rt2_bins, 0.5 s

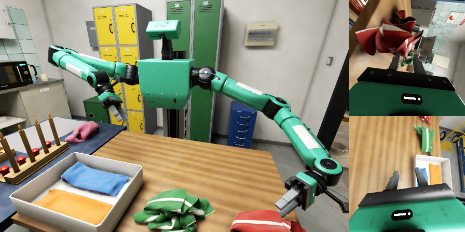R 499 -68 232, 22 61 -76, 92 13 37, 46. L 656 547 69, 60 -72 -34, 21 -27 94, 36. Base. Camera 1081 338 516, -89 -25 -38, -27 96 0

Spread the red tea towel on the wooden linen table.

0 128 128 128 128 128 128 148 137 117 123 128 128 128 171 128 128 128
